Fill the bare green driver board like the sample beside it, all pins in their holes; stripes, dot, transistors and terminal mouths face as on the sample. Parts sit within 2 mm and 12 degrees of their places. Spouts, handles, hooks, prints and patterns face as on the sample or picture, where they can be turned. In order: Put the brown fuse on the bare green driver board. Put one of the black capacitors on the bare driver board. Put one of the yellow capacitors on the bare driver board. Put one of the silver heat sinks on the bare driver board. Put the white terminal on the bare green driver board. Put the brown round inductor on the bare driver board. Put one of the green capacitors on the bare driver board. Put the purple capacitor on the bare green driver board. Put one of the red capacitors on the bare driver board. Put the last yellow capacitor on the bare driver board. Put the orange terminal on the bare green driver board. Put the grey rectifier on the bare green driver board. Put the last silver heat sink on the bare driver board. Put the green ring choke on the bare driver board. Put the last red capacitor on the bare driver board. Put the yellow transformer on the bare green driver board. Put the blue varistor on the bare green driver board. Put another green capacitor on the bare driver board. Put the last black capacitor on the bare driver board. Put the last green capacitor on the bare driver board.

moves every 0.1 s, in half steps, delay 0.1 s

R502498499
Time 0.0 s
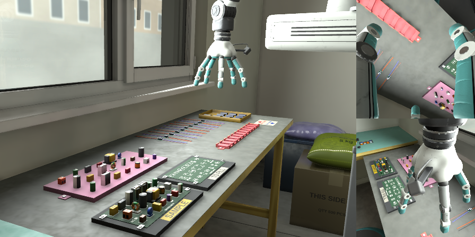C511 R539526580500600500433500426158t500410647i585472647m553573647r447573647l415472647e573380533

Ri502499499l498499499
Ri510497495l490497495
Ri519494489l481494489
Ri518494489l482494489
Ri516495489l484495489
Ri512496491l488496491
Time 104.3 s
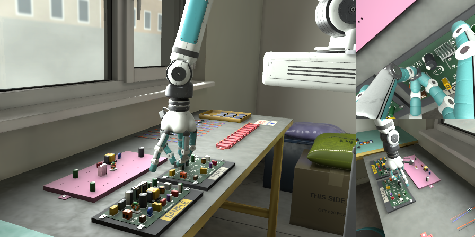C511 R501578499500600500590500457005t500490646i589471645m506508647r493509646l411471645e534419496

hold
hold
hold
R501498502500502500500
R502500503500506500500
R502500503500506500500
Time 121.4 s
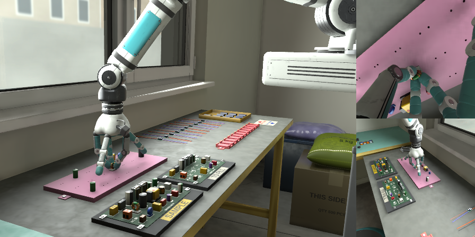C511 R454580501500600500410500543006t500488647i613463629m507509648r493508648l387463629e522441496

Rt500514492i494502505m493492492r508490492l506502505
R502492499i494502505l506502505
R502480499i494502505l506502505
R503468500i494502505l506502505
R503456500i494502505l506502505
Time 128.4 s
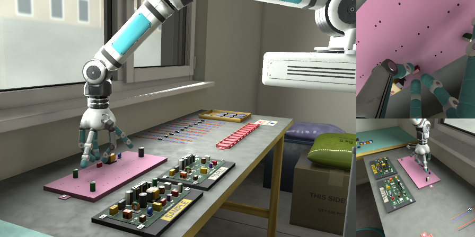C511 R443578506500600500410500543019t500482647i613463629m510514647r490514647l387463629e520448498

R503514500
R503518500
R503514500
R503506500
R503500500
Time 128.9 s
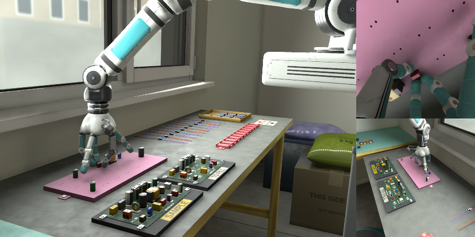C511 R443582506500600500410500543019t500482647i613463629m510514647r490514647l387463629e519451498

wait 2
Rt500504500m498497500r502497500
Rt500506500m497496500r503495500
Rt500506500m497496500
Rt500506500m496495500r504495500
Rt500501499m496495499
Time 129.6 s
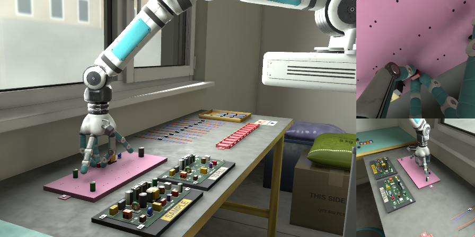C511 R443582506500600500410500543010t500488647i613463629m508511647r492511647l387463629e519451498

Rt500504497m498497497r502497497
Rt500509494i496501504m495494495r505493494l504501503
Rt500515492i494502505m493492493r507491493l506502505
R502490499t500514492i494502505m493491493r507490493l506502505
R502480499i494502505l506502505
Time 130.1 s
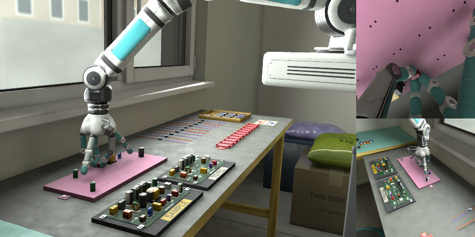C511 R443582506500600500410500543006t500489646i608465633m507509647r493509647l392465632e519451498

R503468500i494502505l506502505
R503456500i494502505l506502504
R511454502i494502504l506502504
R526460501l506502504
R554476499l507502504
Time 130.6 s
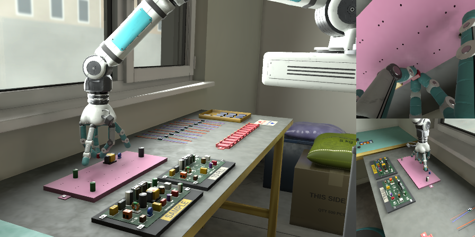C511 R444573506500600500410500543006t500489646i600468640m507509646r494509647l400467639e522442498

R586488497i496501502l507502504
R612496498i495502503l506502504
R626496497i495502503l505502503
R630498496i495502502l504502502
R633498497499500498500
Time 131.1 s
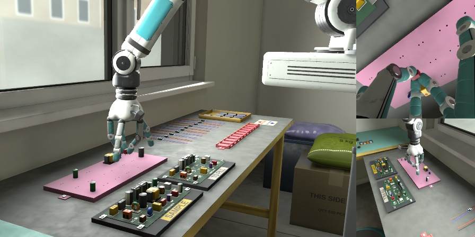C511 R470570506499600500410499543006t500489646i594470643m507509646r494509647l409470644e531423499

R633498497i497501501
R633498497
R633500497
R632500498
R619504498
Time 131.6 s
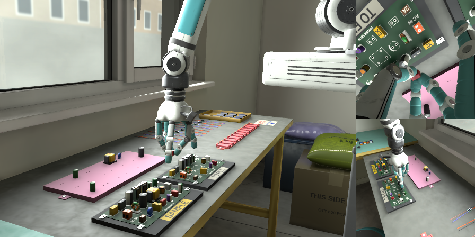C511 R505571505500600500410500543006t500489646i590471644m507509646r494509647l411471645e541411500

R596512497
R566524498
R534534499
R514536499
R506528501
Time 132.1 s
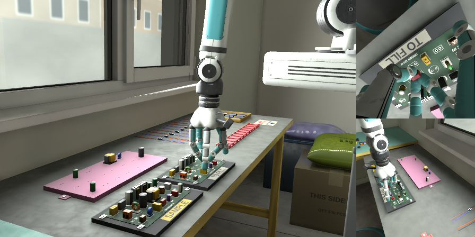C511 R523577505500600500410500543006t500489646i590471644m507509646r494509647l411471645e538414502

R503518500
hold
Ri499500501m495490494r506489493
hold
hold
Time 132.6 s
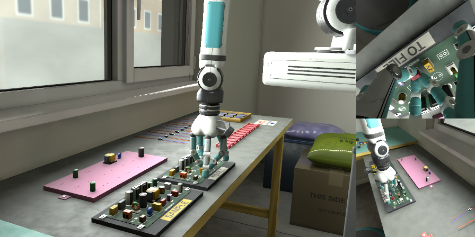C511 R523580505500600500410500543006t500489646i589471645m507509646r494509647l411471645e537416502

R501498502
R504500505
R504500505
R502500503
R501504502
R503508500
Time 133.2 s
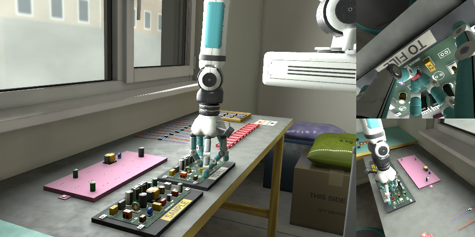C511 R523581505500600500410500543006t500489646i589471645m507509646r494509647l411471645e536417503

R503508500
R503504500
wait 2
Rt500509495m496493496r504492495
Rt500503499m499498499r501498499
Rt500499500m500501500r500501500
hold
